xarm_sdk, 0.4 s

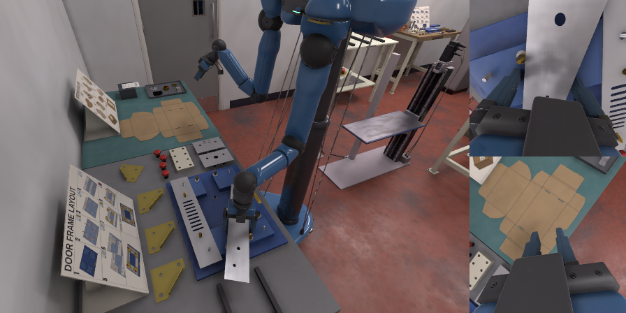R 393 -446 285, 48 -34 -81, -57 -82 0, 30. L 380 429 53, 7 6 -100, 96 -29 5, 94. Base. Camera 553 952 861, -21 -74 -64, -97 25 3
right.set_servo_cartesian([393.0, -446.4, 284.8, 179.7, -36.0, -34.7])
right.set_gripper_position(275)
left.set_servo_cartesian([379.8, 429.2, 53.0, 177.0, -4.7, 73.5])
left.set_gripper_position(850)
base.move(0.0, 0.0, 0.0)

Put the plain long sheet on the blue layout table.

right.set_servo_cartesian([393.1, -446.3, 284.8, 179.7, -36.0, -34.7])
left.set_servo_cartesian([379.6, 429.0, 53.6, 176.8, -4.8, 73.5])
left.set_gripper_position(623)
base.move(-0.1, -0.2, 0.0)
